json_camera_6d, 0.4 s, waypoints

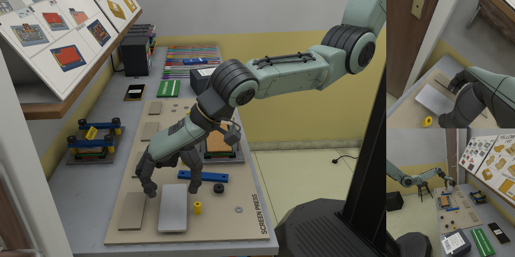R -45 127 665, 1 87 50, -100 1 0, 68, tips 20 13 149, 31 99 150, 8 100 150, -13 48 79. Base. Camera 504, -3 -86 -50
{"arm": {"position": [-0.045, 0.127, 0.665], "rotation": [0.010, 0.501, -0.865, -1.000, 0.015, -0.002], "gripper": 0.068, "thumb": [0.020, 0.013, 0.149], "index": [0.031, 0.099, 0.150], "middle": [0.008, 0.100, 0.150], "ring": [-0.013, 0.048, 0.079]}, "base": [0.000, 0.000, 0.000]}

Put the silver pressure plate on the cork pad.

{"arm": {"position": [-0.044, 0.157, 0.683], "rotation": [0.010, 0.498, -0.867, -1.000, 0.008, -0.007], "gripper": 0.068, "thumb": [0.020, 0.012, 0.149], "index": [0.030, 0.100, 0.150], "middle": [0.008, 0.100, 0.150], "ring": [-0.013, 0.048, 0.080]}, "base": [0.000, 0.000, 0.001]}
